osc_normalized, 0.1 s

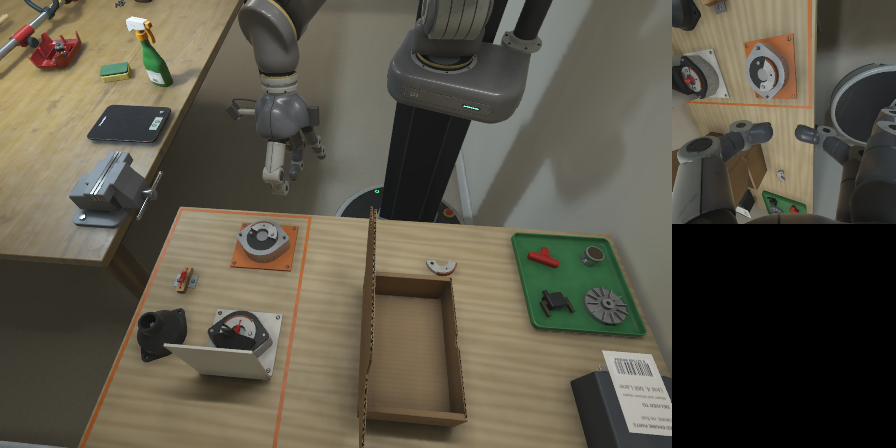R 471 -196 994, 31 14 -94, -94 -13 -33, 26, tips 0 -26 158, 30 122 159, 0 24 160, -30 122 159. Camera 872 70 1522, -53 -22 -82, -38 93 -1

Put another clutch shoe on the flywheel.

[-0.068, 0.121, 0.044, 0.024, -0.072, 0.072, 0.65, 0.000, 0.000, 0.000, 0.000, 0.007, -0.010, 0.000, 0.000, 0.000, 0.000, 0.007, -0.010]
